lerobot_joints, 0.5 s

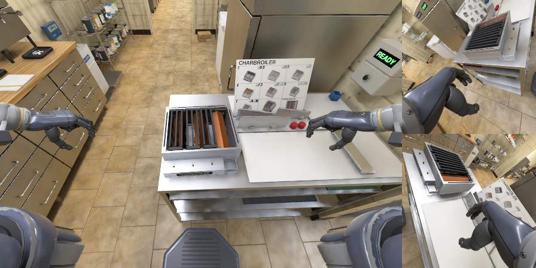R joints 82 59 -48 96 84 -102 -39, 403 -392 240, 0 -1 -100, 76 65 0, 58, tips 15 11 125, 24 83 125, 6 84 125, -10 40 66, -21 39 59. L joints 82 59 -48 96 84 -102 -38, 402 411 235, -1 -2 -100, -76 65 -1, 56, tips 15 -11 125, 24 -82 125, 6 -82 125, -10 -40 66, -21 -39 60. Torso joints 674. Base. Head 0 52. Camera 107 13 648, 61 -1 -79, 0 -100 1
{"right_j1.pos": 82.5, "right_j2.pos": 58.8, "right_j3.pos": -48.1, "right_j4.pos": 96.4, "right_j5.pos": 83.5, "right_j6.pos": -101.8, "right_j7.pos": -38.5, "right_grip.pos": 60, "right_thumb_x.pos": 15.0, "right_thumb_y.pos": 10.5, "right_thumb_z.pos": 124.6, "right_index_x.pos": 23.6, "right_index_y.pos": 83.2, "right_index_z.pos": 125.4, "right_middle_x.pos": 5.9, "right_middle_y.pos": 83.6, "right_middle_z.pos": 125.2, "right_ring_x.pos": -9.6, "right_ring_y.pos": 39.7, "right_ring_z.pos": 66.0, "right_little_x.pos": -20.8, "right_little_y.pos": 38.5, "right_little_z.pos": 59.3, "left_j1.pos": 82.4, "left_j2.pos": 59.5, "left_j3.pos": -48.2, "left_j4.pos": 95.8, "left_j5.pos": 84.4, "left_j6.pos": -101.9, "left_j7.pos": -38.0, "left_grip.pos": 59, "left_thumb_x.pos": 15.3, "left_thumb_y.pos": -10.8, "left_thumb_z.pos": 124.8, "left_index_x.pos": 24.1, "left_index_y.pos": -81.9, "left_index_z.pos": 125.5, "left_middle_x.pos": 6.2, "left_middle_y.pos": -82.4, "left_middle_z.pos": 125.1, "left_ring_x.pos": -9.9, "left_ring_y.pos": -39.8, "left_ring_z.pos": 66.3, "left_little_x.pos": -21.0, "left_little_y.pos": -39.0, "left_little_z.pos": 59.5, "t1.pos": 673.6, "forward.pos": 0.0, "left.pos": 0.0, "turn_left.pos": 0.0, "pan.pos": 0.0, "tilt.pos": 52.0}

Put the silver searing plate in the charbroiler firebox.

{"right_j1.pos": 82.6, "right_j2.pos": 58.8, "right_j3.pos": -48.0, "right_j4.pos": 97.3, "right_j5.pos": 83.6, "right_j6.pos": -101.9, "right_j7.pos": -37.8, "right_grip.pos": 60, "right_thumb_x.pos": 15.3, "right_thumb_y.pos": 10.8, "right_thumb_z.pos": 124.4, "right_index_x.pos": 23.8, "right_index_y.pos": 83.2, "right_index_z.pos": 125.4, "right_middle_x.pos": 6.3, "right_middle_y.pos": 82.9, "right_middle_z.pos": 125.3, "right_ring_x.pos": -9.7, "right_ring_y.pos": 39.7, "right_ring_z.pos": 65.6, "right_little_x.pos": -20.5, "right_little_y.pos": 38.6, "right_little_z.pos": 59.3, "left_j1.pos": 82.7, "left_j2.pos": 59.4, "left_j3.pos": -48.1, "left_j4.pos": 95.5, "left_j5.pos": 84.5, "left_j6.pos": -102.1, "left_j7.pos": -38.6, "left_grip.pos": 59, "left_thumb_x.pos": 15.2, "left_thumb_y.pos": -11.1, "left_thumb_z.pos": 124.8, "left_index_x.pos": 24.0, "left_index_y.pos": -81.2, "left_index_z.pos": 125.5, "left_middle_x.pos": 6.2, "left_middle_y.pos": -82.7, "left_middle_z.pos": 125.1, "left_ring_x.pos": -9.9, "left_ring_y.pos": -39.9, "left_ring_z.pos": 66.3, "left_little_x.pos": -20.8, "left_little_y.pos": -38.9, "left_little_z.pos": 59.5, "t1.pos": 673.5, "forward.pos": 4.1, "left.pos": -119.4, "turn_left.pos": -8.1, "pan.pos": 0.0, "tilt.pos": 52.0}
